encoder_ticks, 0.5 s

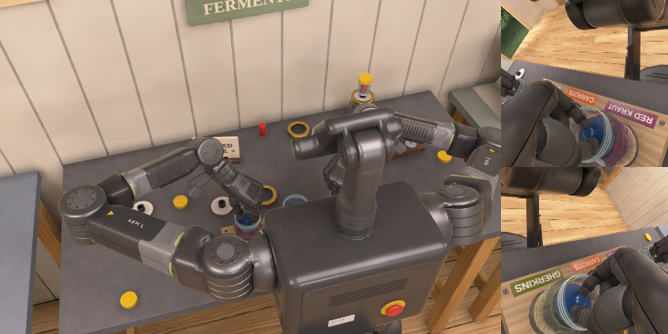R joints 64 49 -65 120 108 -83 -61, 290 -121 124, 0 1 -100, -61 79 1, 5, tips 15 33 124, 16 60 126, 7 45 63, -10 43 56, -22 41 51. L joints 88 55 -95 120 119 -68 -70, 290 138 124, 0 -1 -100, 61 79 -1, 5, tips 16 -33 124, 15 -61 125, 6 -46 63, -10 -43 56, -22 -41 51. Torso joints 305. Base. Camera -426 250 1134, 65 -12 -75, -23 -97 -5
2776,2608,1303,3413,3282,1108,1351,5,15,33,124,16,60,126,7,45,63,-10,43,56,-22,41,51,3055,2672,968,3418,3405,1271,1250,5,16,-33,124,15,-61,125,6,-46,63,-10,-43,56,-22,-41,51,305,0,0,2048

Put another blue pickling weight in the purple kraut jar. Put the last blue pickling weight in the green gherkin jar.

2775,2609,1303,3412,3281,1108,1350,9,16,29,124,16,63,125,7,44,63,-11,43,56,-21,41,51,3055,2672,968,3418,3405,1271,1250,9,16,-31,124,15,-63,126,6,-46,63,-11,-42,56,-21,-41,51,305,0,0,2048
